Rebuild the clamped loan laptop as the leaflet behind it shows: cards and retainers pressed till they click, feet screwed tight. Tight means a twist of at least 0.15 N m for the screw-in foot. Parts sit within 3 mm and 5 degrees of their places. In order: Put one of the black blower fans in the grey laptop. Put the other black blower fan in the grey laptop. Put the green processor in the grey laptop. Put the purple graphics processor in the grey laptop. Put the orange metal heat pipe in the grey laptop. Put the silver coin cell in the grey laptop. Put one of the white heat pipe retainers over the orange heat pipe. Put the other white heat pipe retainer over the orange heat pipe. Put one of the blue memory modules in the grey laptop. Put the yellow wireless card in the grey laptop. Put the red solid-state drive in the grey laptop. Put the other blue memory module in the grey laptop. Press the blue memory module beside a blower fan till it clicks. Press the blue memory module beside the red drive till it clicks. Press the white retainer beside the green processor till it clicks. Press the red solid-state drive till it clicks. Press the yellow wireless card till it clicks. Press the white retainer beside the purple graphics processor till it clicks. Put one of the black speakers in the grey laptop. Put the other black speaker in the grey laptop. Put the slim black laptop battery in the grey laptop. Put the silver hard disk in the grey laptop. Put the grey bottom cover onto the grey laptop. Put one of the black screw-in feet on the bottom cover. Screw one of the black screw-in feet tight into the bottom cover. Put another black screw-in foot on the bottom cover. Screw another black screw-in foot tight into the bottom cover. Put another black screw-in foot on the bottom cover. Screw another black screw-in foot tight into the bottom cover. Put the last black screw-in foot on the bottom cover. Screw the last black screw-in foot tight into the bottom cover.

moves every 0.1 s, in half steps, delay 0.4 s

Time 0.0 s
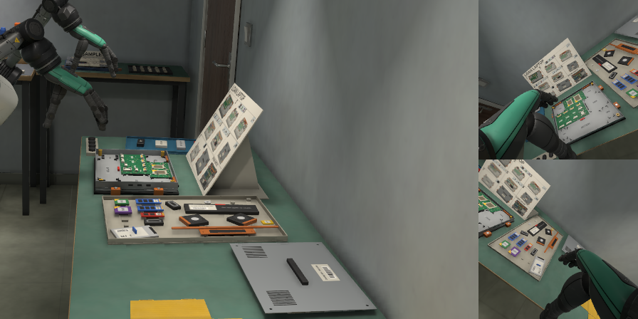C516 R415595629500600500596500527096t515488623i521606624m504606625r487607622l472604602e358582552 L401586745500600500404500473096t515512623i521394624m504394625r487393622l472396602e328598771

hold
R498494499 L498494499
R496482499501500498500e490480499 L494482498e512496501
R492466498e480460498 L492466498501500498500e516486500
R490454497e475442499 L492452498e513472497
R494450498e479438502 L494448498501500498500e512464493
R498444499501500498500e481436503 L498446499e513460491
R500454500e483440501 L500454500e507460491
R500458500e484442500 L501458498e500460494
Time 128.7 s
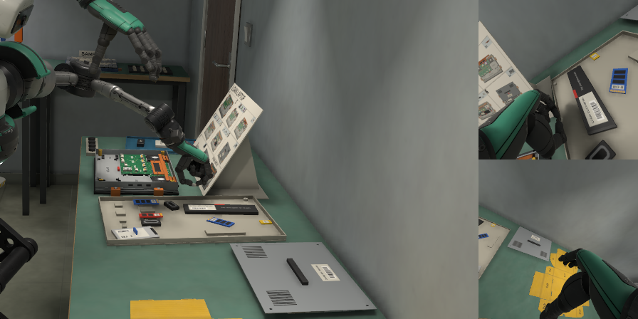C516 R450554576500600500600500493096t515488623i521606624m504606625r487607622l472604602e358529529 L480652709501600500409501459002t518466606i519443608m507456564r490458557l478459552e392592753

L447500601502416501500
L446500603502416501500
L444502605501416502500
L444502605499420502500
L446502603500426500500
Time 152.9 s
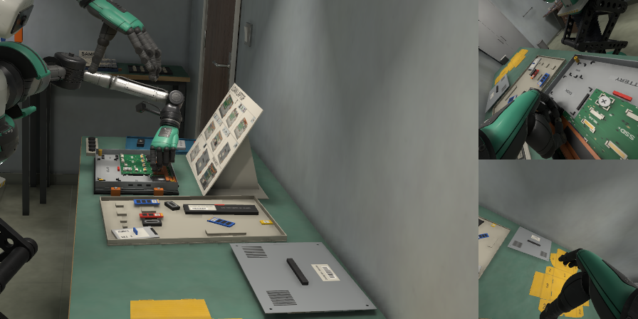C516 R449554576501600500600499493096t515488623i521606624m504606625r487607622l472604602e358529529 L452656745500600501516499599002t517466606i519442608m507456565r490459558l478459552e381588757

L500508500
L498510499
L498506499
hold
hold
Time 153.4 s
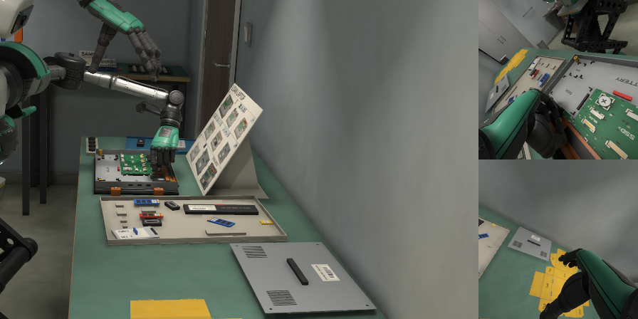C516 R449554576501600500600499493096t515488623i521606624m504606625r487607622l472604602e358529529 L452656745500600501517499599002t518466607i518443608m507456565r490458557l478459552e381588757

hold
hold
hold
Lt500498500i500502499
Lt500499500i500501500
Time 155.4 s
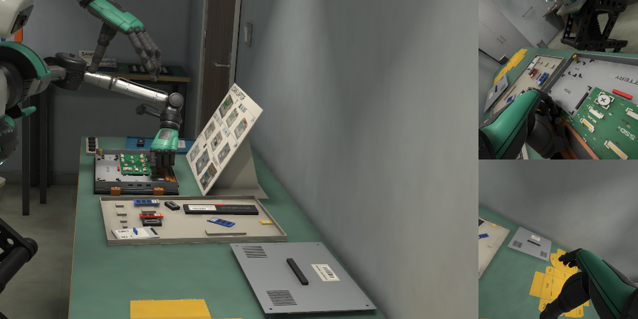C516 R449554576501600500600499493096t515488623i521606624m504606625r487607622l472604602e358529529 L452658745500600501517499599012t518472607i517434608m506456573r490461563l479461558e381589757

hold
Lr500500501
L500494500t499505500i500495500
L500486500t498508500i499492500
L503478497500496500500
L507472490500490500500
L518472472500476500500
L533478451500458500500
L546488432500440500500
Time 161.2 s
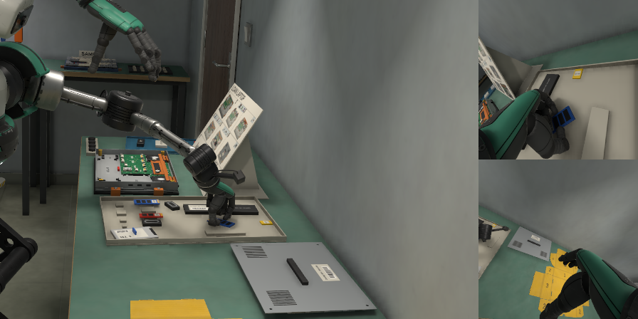C516 R449554576501600500600499493096t515488623i521606624m504606625r487607622l472604602e358529529 L502665671500600501452501412015t517475606i518434608m506457574r490460566l479461559e429604708

Lm500500497r500500497l500500498
Lm500500497l500500498
hold
Lm500499498r500499498l500499499
hold
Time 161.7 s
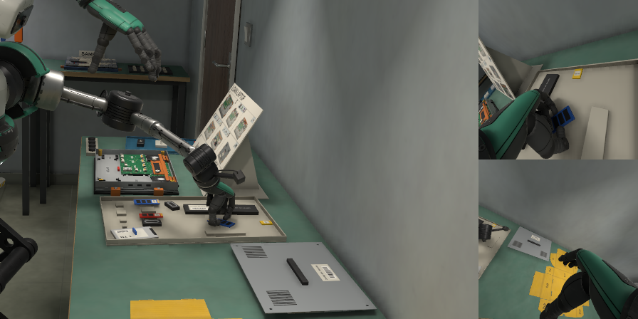C516 R449554576501600500600499493096t515488623i521606624m504606625r487607622l472604602e358529529 L502665671500600501452501412014t517474607i517434608m506456569r490460561l479460555e429604708

L500500500
L500496500m500500499r500498499l500499499
L500488500
L500474500
L498464501
L494456507500506500500e498476520
L489450516500514500500e492472537
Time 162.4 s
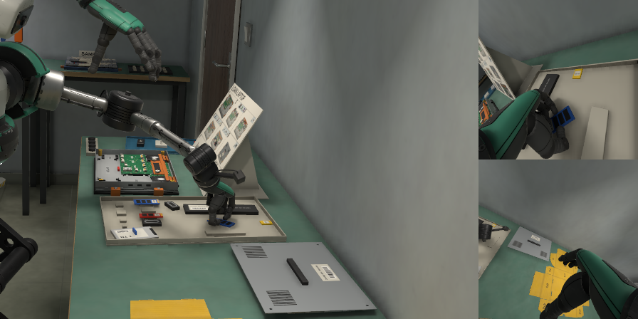C516 R450554576500600500600500493096t515488623i521606624m504606625r487607622l472604602e358529529 L502664671500600501452500412015t517474607i517433608m506455565r490458558l478459552e430604708

L474454540500526500500e471474575
L453464570500540500500e444478611
L436480594500554500500e411478637
L426492608500564500500e379474642
L420502613499574502500
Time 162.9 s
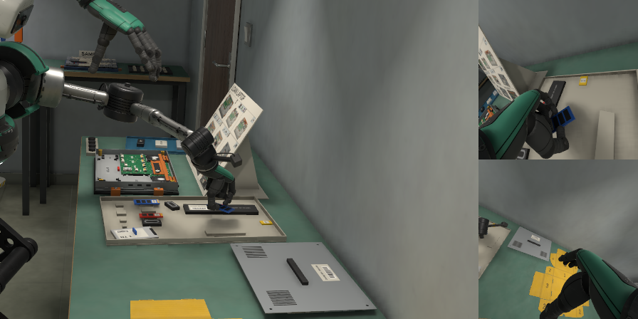C516 R450554576501600500600499493096t515488623i521606624m504606625r487607622l472604602e358529529 L501655673500600501448501415015t517474607i517433608m506456565r490458557l478459552e429599713

L419500610499578502500
L420500606499580502500
L426498602498578501500
L436498594498570501500
L446498582498562499500
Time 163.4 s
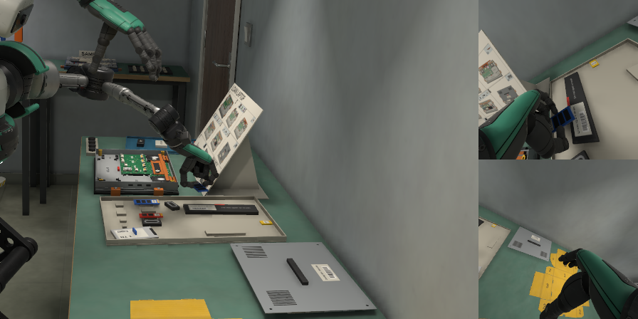C516 R450554576500600500600500493096t515488623i521606624m504606625r487607622l472604602e358528529 L482650700500600501409501459015t517474607i517433608m506456565r490458557l478459552e403593747

L451500578500558500500
L452500576500556500500e440488500
L452500576500556500500e455498498
L450500573499556502500
L443500584499562502500
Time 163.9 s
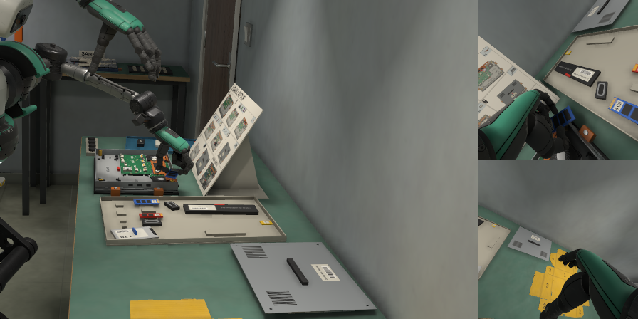C516 R449554576501600500600500493096t515488623i521606624m504606625r487607622l472604602e358528529 L464650724500600501403500523015t517474607i517433608m506456565r490458557l478459552e366583760

L432500599499572502500
L424500607498574499500
L422500607498572501500
L430502601499562502500
L438506586501550502500
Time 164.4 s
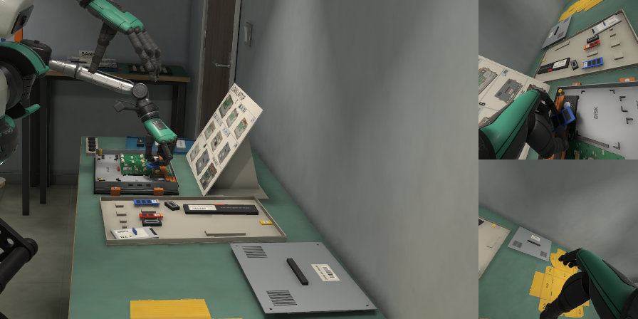C516 R449554576501600500600499493096t515488623i521606624m504606625r487607622l472604602e358529529 L450651746500600501428499569015t517474607i517433608m506456565r490458557l478459552e355582759

L452514566501534502500
L469520543501520504500
L483520524501510504500
L493516510501504502500
L498510501
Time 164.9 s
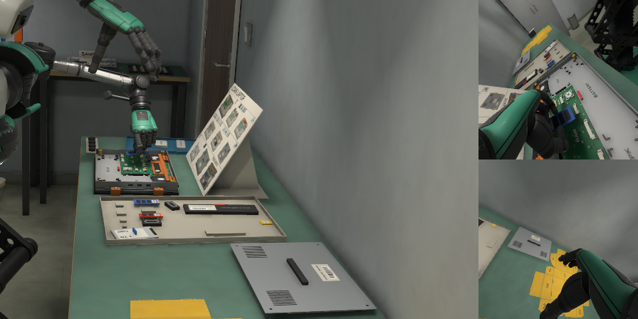C516 R449554576501600500600499493096t515488623i521606624m504606625r487607622l472604602e358529529 L432651772502600500475500597015t517474607i517433608m506456565r490458557l478459552e357583760

hold
hold
hold
hold
L500502500499502502500
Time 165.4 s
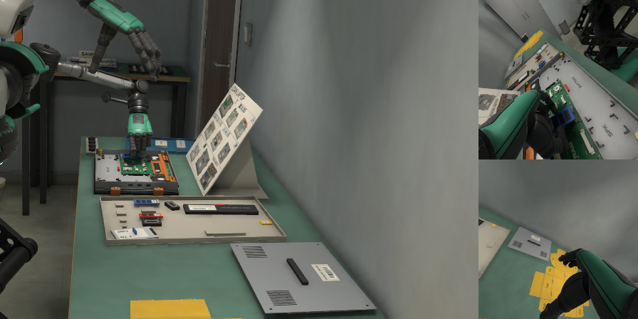C516 R449554576501600500600499493096t515488623i521606624m504606625r487607622l472604602e358529529 L429655776500600500481500598015t517474607i517433608m506456565r490458557l478459552e361584760

L501508498498502506500
L502510499498500508500
L502510499498500508500
L500510500498500508500
L500508500498500506500
L500506500499500504500
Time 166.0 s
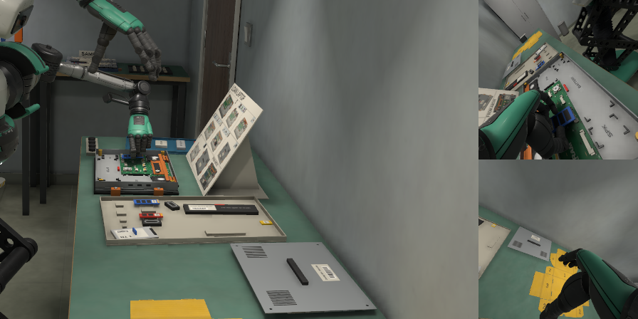C516 R449554576501600500600499493096t515488623i521606624m504606625r487607622l472604602e358529529 L429657776497600499482500598015t517474607i517433608m506456565r490458557l478459552e362584760

Lt500498499
L500502500t500499500i500501500
Lt500501500i500499500
Lt500502500i500498500
Lt500503500i500497500
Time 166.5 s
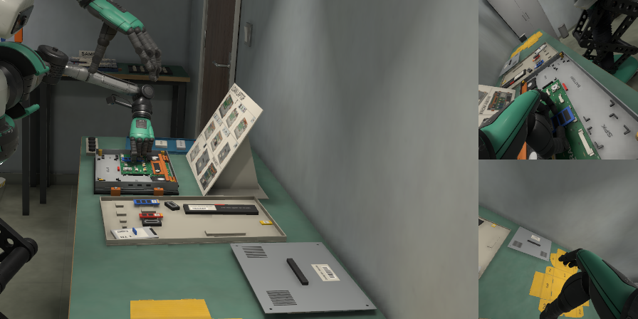C516 R449554576501600500600499493096t515488623i521606624m504606625r487607622l472604602e358529529 L429659776492600498482501598015t517474607i517434608m506456565r490458557l478459552e366585760

Lt500503500i500497500
Lt499505500i499494500m500501504r500501502l500502502
Lt499503500m500500506l501502503
Lm500501507r500501506l501502503
Lm500500505l500501505
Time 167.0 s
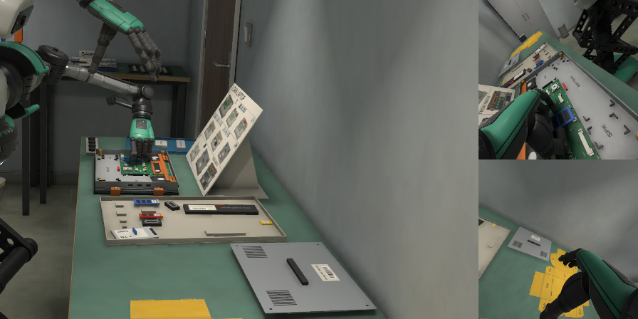C516 R449554576501600500600500493096t515488623i521606624m504606625r487607622l472604602e358529529 L429659776492600498482501598018t517477607i517431608m506456565r490458557l478459552e367585760

Lm500500504r500501504l500500504
Lr500501503
Lr499500502l500500502
hold
Lr500500501
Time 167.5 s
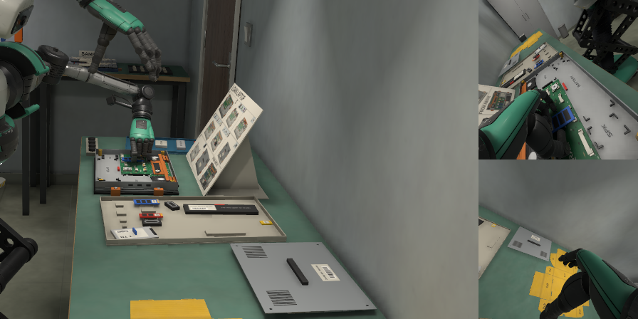C516 R449554576501600500600499493096t515488623i521606624m504606625r487607622l472604602e358529529 L429659776492600498482501598024t516480607i516426608m506457572r491459563l479461557e367585760

L499498502
hold
L500500500
hold
hold
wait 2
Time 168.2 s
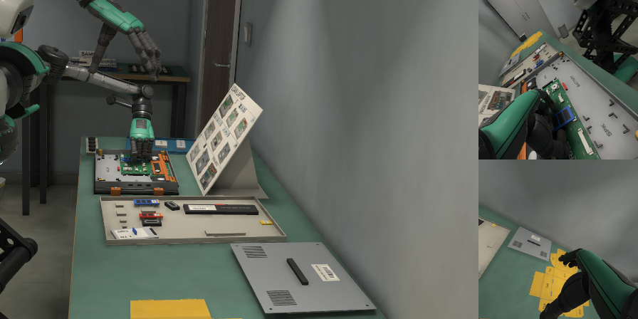C516 R449554576501600500600499493096t515488623i521606624m504606625r487607622l472604602e358529529 L429659776492600498482501598024t516480607i516426608m506456574r490460566l478461560e367585760

L500494500
L500490500
L500484500
L501480498t500502500i500498500
L505472491500498500500t499508505i499492505
L512468479500492500500t499512511i499487513
L529474456502482501500t499512515i499488515
L544484431502472501500
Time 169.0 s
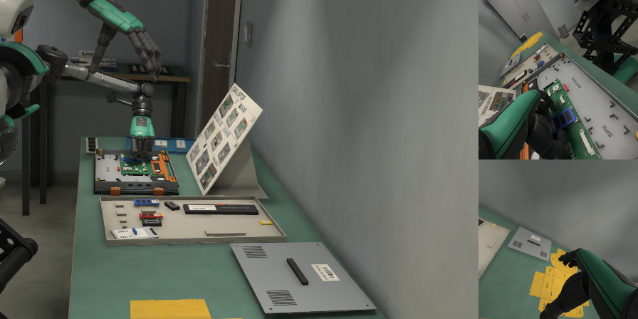C516 R449554576501600500600499493096t515488623i521606624m504606625r487607622l472604602e358529529 L429657776492600498482501598024t516480607i516426608m506456574r490460566l478461560e366585760

L559492409502460499500
L567498394504450499500e477498500
L571500387504442499500t500501500e484502500
L574498386504436499500
L575500390506434502500
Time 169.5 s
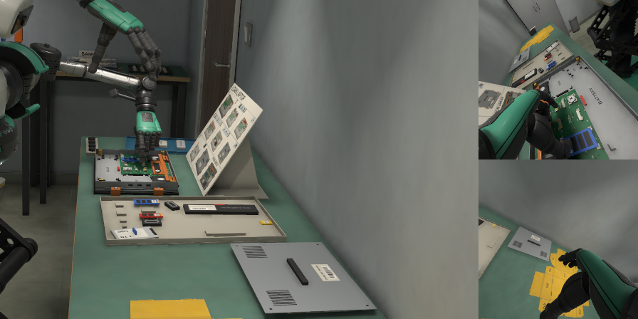C516 R449554576501600500600499493096t515488623i521606624m504606625r487607622l472604602e358529529 L435651767492600498470499595046t515494622i515411624m506456574r490460566l478461560e362584760

L577500395506434502500
L578500401504436501500
L576500407504438501500
L579500410504436501500
L588498408504432501500
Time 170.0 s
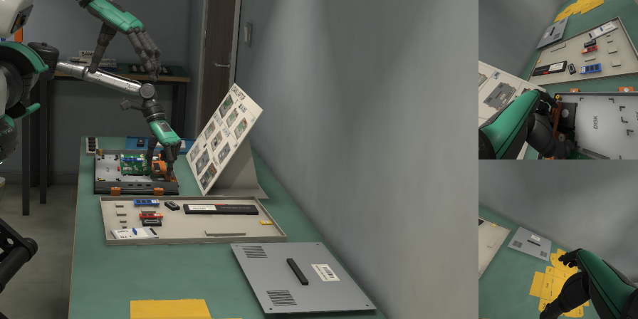C516 R449554576501600500600499493096t515488623i521606624m504606625r487607622l472604602e358529529 L455651735491600500422493562047t515496623i515411624m506456574r490460566l478461560e360583760

L595498406505430504500e632526460
L601500408505428505500e646522439
L605500409503428505500
L607502410503430505500
L606498411503434505500
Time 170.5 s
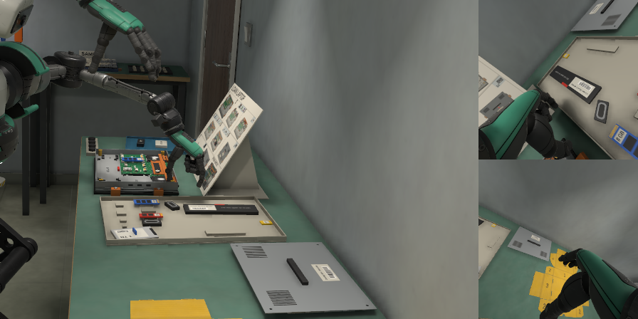C516 R449554576501600500600499493096t515488623i521606624m504606625r487607622l472604602e358529529 L477650711489599497401490507047t515496623i515411624m506456574r490460566l478461560e381587757

L605500413503440505500
L601500416501446502500
L585502426501456502500e570496347
L569504440501468502500
L552506456502480501500
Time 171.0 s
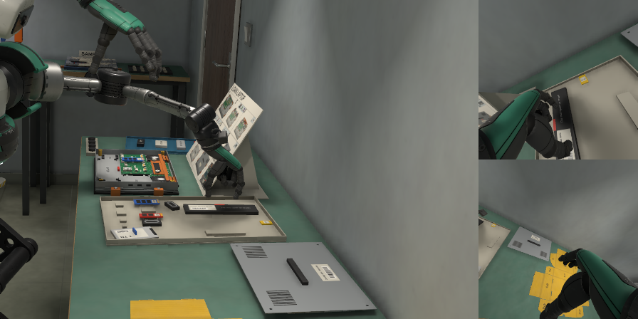C516 R450554576501600500600499493096t515488623i521606624m504606625r487607622l472604602e358529529 L504650687488599490416484447047t515496623i515411624m506456574r490460566l478461560e418593734

L533512472502488499500
L516512486
L505510495
L502504501500500500500
L499500502
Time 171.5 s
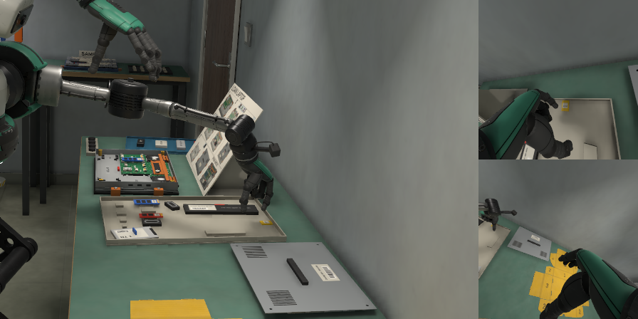C516 R450554576501600500600499493096t515488623i521606624m504606625r487607622l472604602e358528529 L522651671488598487436482425047t515496623i515411624m506456574r490460566l478461560e435593696

hold
hold
hold
L499506498
L495514495
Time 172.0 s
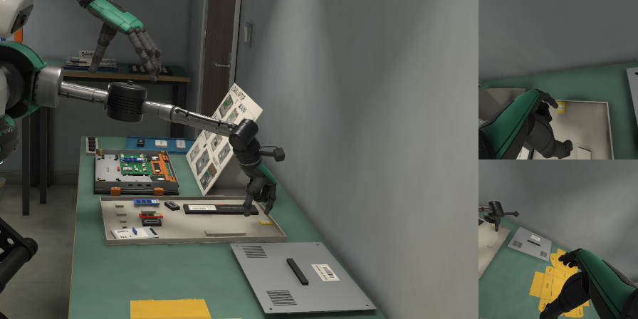C516 R449554576501600500600499493096t515488623i521606624m504606625r487607622l472604602e358528529 L525653669489599487438483424047t515496623i515411624m506456574r490460566l478461560e435594688

L495520495
L497520497
L497516497
L499510498
hold
hold
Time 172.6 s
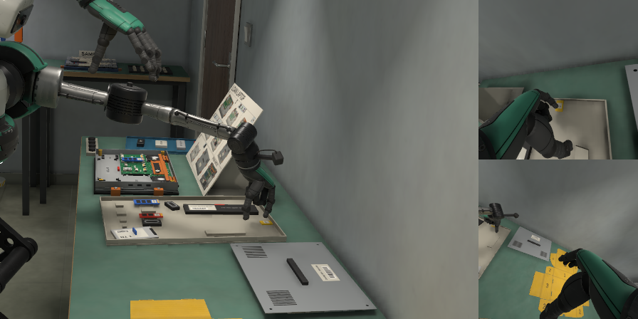C516 R449554576501600500600499493096t515488623i521606624m504606625r487607622l472604602e358528529 L524656668489599487438483424047t515496623i515411624m506456574r490460566l478461560e435595688

hold
L496502499
L492502500
L486502498
L482502499i500500499
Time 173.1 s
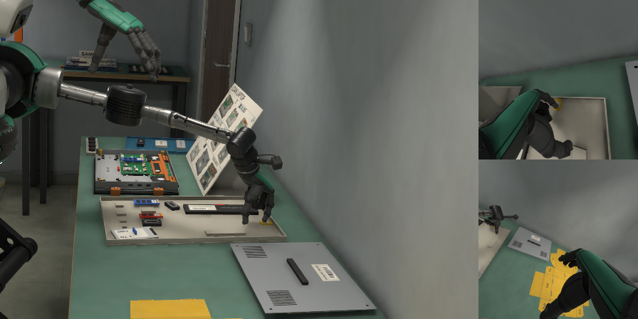C516 R449554576501600500600499493096t515488623i521606624m504606625r487607622l472604602e358528529 L524658668489599487438483423047t515496623i515411624m506456574r490460566l478461560e435596688

L474502497
L469502498
L466500497
L464500494
L462500494i500500501e494496536
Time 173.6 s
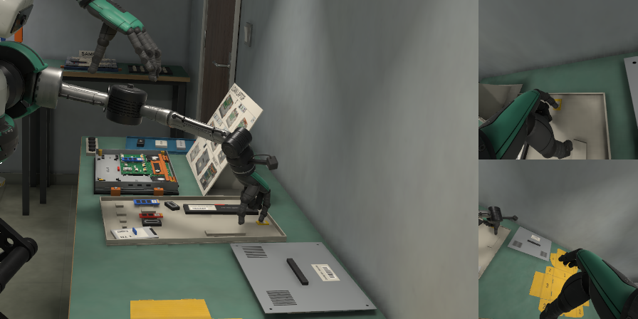C516 R449554576501600500600499493096t515488623i521606624m504606625r487607622l472604602e358528529 L521658667489599487438484424047t515496623i515411624m506456574r490460566l478461560e434596692

L460500493
L460500495
L460502495
L460502493i500502500
L462502494
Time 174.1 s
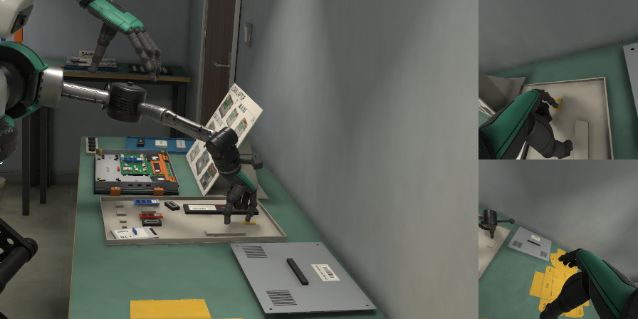C516 R449554576500600500600500493096t515488623i521606624m504606625r487607622l472604602e358529529 L511658666490599487438484423048t515496623i515410624m506456574r490460566l478461560e433597703

L466500495
L471500494
L474500497
L478500496
L484500498
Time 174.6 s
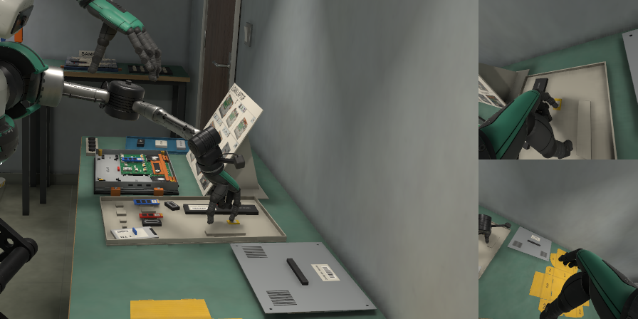C516 R449554576501600500600499493096t515488623i521606624m504606625r487607622l472604602e358529529 L501658664490599487438484423047t515496623i515411624m506456574r490460566l478461560e430597711

L490500499
hold
hold
hold
L501496498
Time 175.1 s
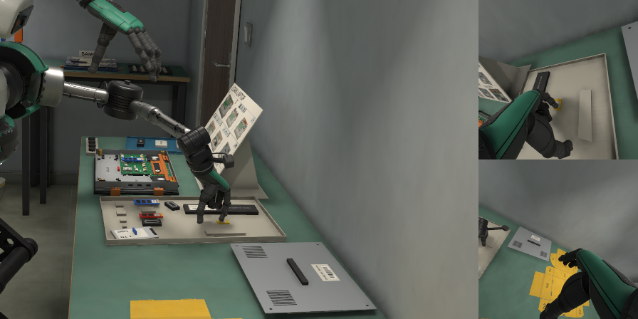C516 R449554576501600500600499493096t515488623i521606624m504606625r487607622l472604602e358529529 L495658663490599487438484423047t515496623i515411624m506456574r490460566l478461560e429598714

L500492500
L500484500
L500480500500498500500t500499499i500502496
L505482505501494498500t500494493i500508487
L509486511502486499500t501488484i501511484e504488495
L510492515505472497500i501510488e507490483
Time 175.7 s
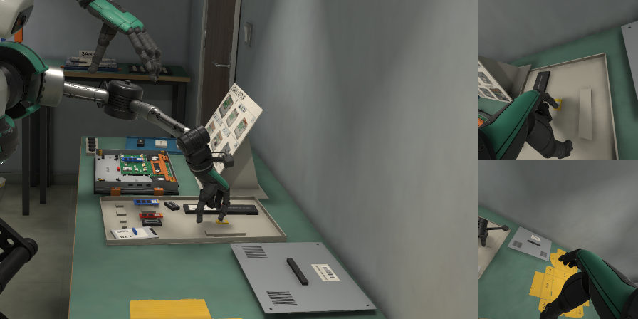C516 R449554576501600500600499493096t515488623i521606624m504606625r487607622l472604602e358529529 L495657663489599487438483424047t515496623i515411624m506456574r490460566l478461560e429598715

L512496516507458496500t501490490i502509495
L512498516509446496500t500492497i500503499
L514500516511438497500t500495499i500504500
L514504516513434497500
L514508516513434497500t500499500
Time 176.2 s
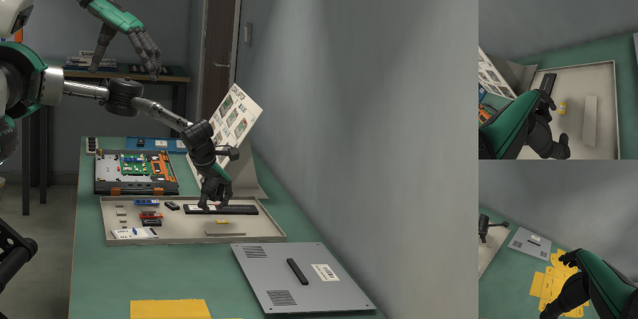C516 R449554576501600500600499493096t515488623i521606624m504606625r487607622l472604602e358528529 L497653665492599488447485417030t516484610i516424608m506456574r490460566l478461560e430596713

L511512513511442499500i500501500
L507514510510454501500t500499500
L505518505506468500500t500501500i500502500l501500499
L503520503504482499500t500499500i500500501l501500500
L501516502i500499500
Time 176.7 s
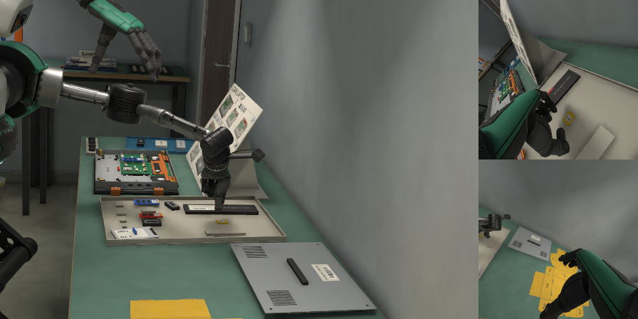C516 R450554576501600500600500493096t515488623i521606624m504606625r487607622l472604602e358528529 L501654670500600495500495400020t516477606i517430607m506456574r490460566l478461560e433598698

L501510502i500499500
hold
hold
hold
hold
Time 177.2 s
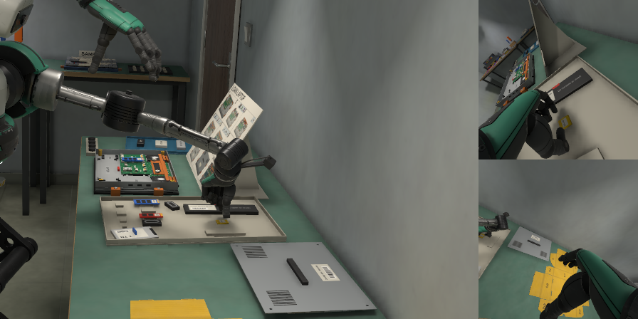C516 R450554576501600500600499493096t515488623i521606624m504606625r487607622l472604602e358528529 L502659671500600501525501403018t516476606i517430608m506456574r490460566l479461560e434599685

hold
L498508499
L498516499
L498524499
L500524500
L500518500
L501510498
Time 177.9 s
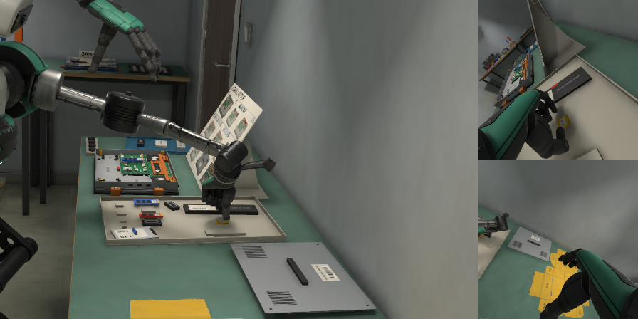C516 R449554576501600500600499493096t515488623i521606624m504606625r487607622l472604602e358528529 L502660672500600501525501403018t516476606i517430608m506456574r490460566l479461560e434600685

hold
L500502500
hold
hold
Lt501498500i500502501
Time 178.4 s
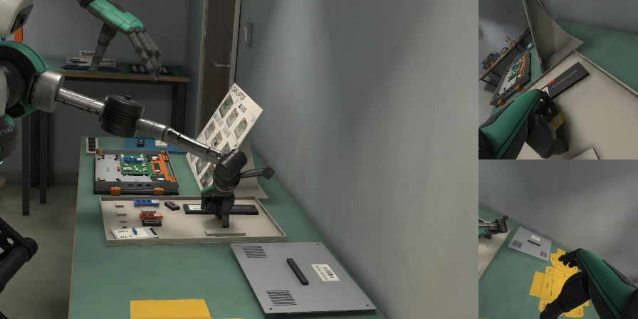C516 R449554576501600500600499493096t515488623i521606624m504606625r487607622l472604602e358528529 L502665671500600501525501403018t516476606i517430607m506456574r490460566l479461560e433602683

Lt501495500i500504501
Li501505500
Li500505500
Li500505500
Lt500499500i500504500
Lt500498500i500504501
Lt500501500i500501500
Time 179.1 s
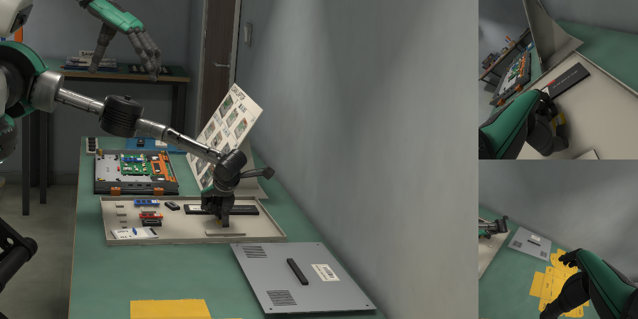C516 R449554576501600500600499493096t515488623i521606624m504606625r487607622l472604602e358528529 L502665672501600501525501403011t517472606i518434607m506456574r490460566l479461560e433602682

Lt500498499i500502499m500500497r500500498l500499498
Lr500500497l500500497
Lt501496499i501504499m500500497
Lm500500497r500500497l501500497
Lm500500497r500500497
Lt500497498m500500497l501499498
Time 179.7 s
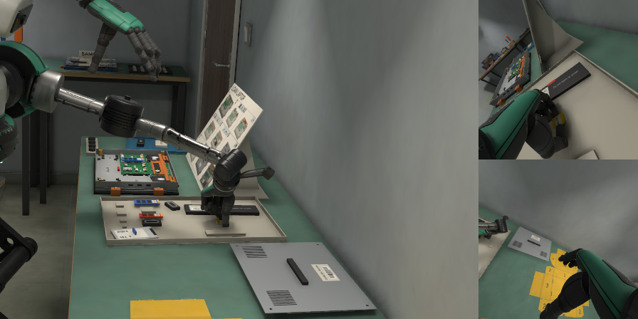C516 R449554576501600500600499493096t515488623i521606624m504606625r487607622l472604602e358528529 L502665671501600501525501403009t517471606i518438607m506456572r490460565l479461559e433602682

Lm500500497r500500497l500500498
hold
L500496500m500500497r499499498l500499498
L500488500
L499476502
L498464501500502500500m500499500r500499499l500499499e506480523
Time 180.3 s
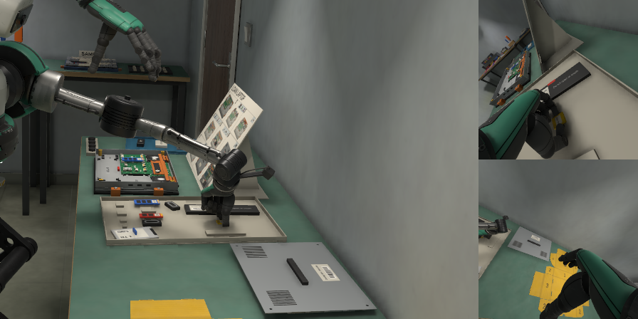C516 R449554576501600500600499493096t515488623i521606624m504606625r487607622l472604602e358528529 L502665671501600501525501403009t518470607i518437608m506456567r491460560l479460554e433602682

L495454505499510502500
L492450512500520500500
L479458529498534499500
L464468546500546500500
L454478562499556502500
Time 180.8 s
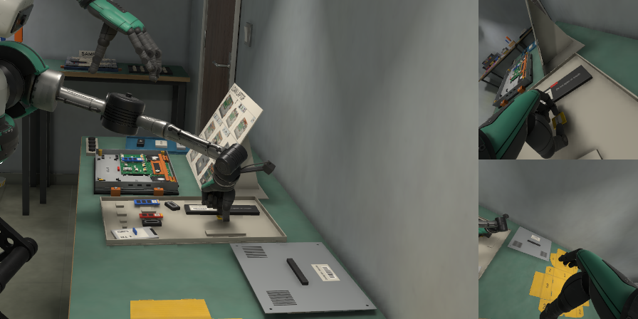C516 R450554576500600500600500493096t515488623i521606624m504606625r487607622l472604602e358528529 L502660671500600501524501403008t518470606i518437608m506456564r490459558l479459552e434600685

L445488570499570502500e443480644
L439496576499580502500e421476646
L437498576500586500500e401478638
L440500572500588500500e384480625
L441500571499588502500e370480609
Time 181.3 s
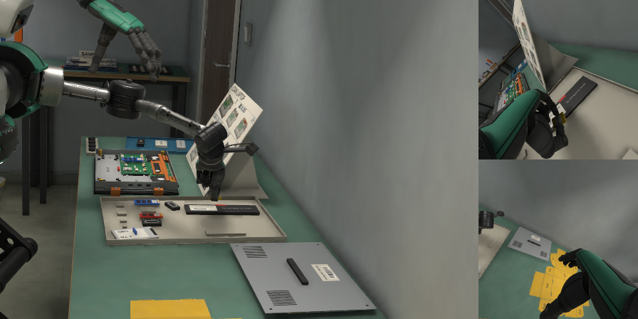C516 R450554576500600500600500493096t515488623i521606624m504606625r487607622l472604602e358528529 L496651681501600501490501400009t518470606i518437608m506455565r490459558l478459552e430596712

L443500569499588502500e358480591
L445498570500588500500
L446500566499586502500
L449500563499580502500
L456498560498574499500
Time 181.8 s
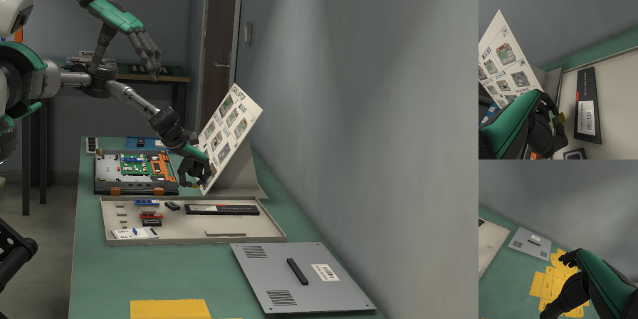C516 R449554576500600500600500493096t515488623i521606624m504606625r487607622l472604602e358529529 L480650701501600501423501437009t518470606i518437608m506455565r490459558l478459552e403590747

L459498557498570499500t500498499i501506497r500499500
L461500556498566501500
L462500554498562501500
L461498556500564500500e469504500
L459500557500566500500
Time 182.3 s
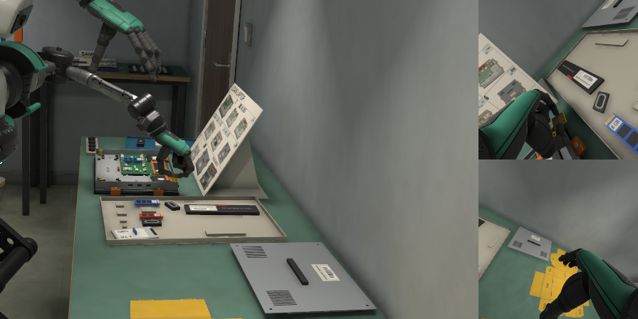C516 R449554576501600500600500493096t515488623i521606624m504606625r487607622l472604602e358529529 L467651716500600502400500501009t518470606i518437608m506455565r490459558l478459552e369585760

L454500562500570500500
L442500573499578502500
L440500579499578502500
L441504575498570501500
L452512561499554502500
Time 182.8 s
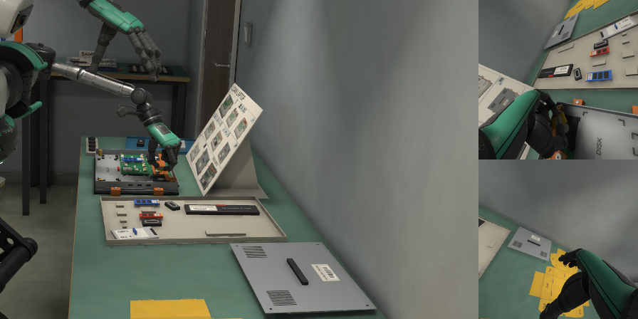C516 R449554576501600500600499493096t515488623i521606624m504606625r487607622l472604602e358528529 L455651732500600501422499563009t518470607i518438608m506455565r490458558l479459552e357584760

L468520541501534502500
L481522522501518502500
L491516510
L497508503
hold
